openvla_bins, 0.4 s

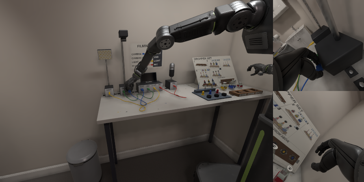R 922 -151 918, 17 41 90, -5 -91 42, 30, tips 12 18 104, 20 61 105, 5 61 105, -8 33 56, -18 33 50. L -58 -4 919, -1 91 42, 96 -11 25, 19, tips 6 -24 104, 19 -54 105, 6 -55 106, -9 -36 47, -19 -35 43. Base. Camera 1164, -4 -94 -33

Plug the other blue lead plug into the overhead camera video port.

128 128 128 128 128 128 96 128 128 128 128 128 128 128 128 128 128 128 128 128 128 128 128 124 125 128 128 129 109 131 135 128 128 120 127 128 121 127 128 129 130 128 129 130 128 128 128
